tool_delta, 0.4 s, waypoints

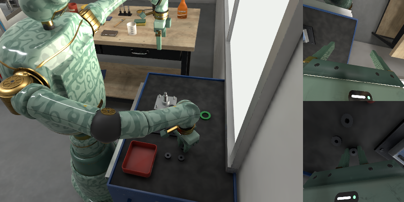R 91 780 508, 0 100 0, -57 0 82, 25. L 21 573 989, 0 100 0, 22 0 98, 110. Base. Camera 795, -4 71 70, 100 5 0

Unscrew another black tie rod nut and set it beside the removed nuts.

R500500500500500500515 L500500500 B500500500
